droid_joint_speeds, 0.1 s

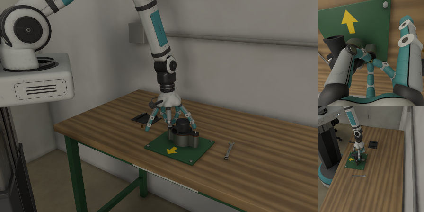R joints -13 49 111 -18 18 -35, 532 89 69, 7 -9 -99, 42 91 -5, 7, tips 0 -12 133, 96 -31 142, 7 10 132, -7 9 132, -95 -30 142. Torso joints 866. Base. Camera 159 -820 546, 31 88 -37, 94 -34 -1

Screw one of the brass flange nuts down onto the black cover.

[-0.07, 0.03, -0.09, -0.36, 0.08, 1.00, 0.94, 0.000, -0.011, -0.003, 0.000, 0.000, 0.000, 0.023, 0.017, 0.002, -0.010, 0.014, 0.002, 0.000, 0.000, 0.000, 0.000, 0.000, 0.000, 0.00]
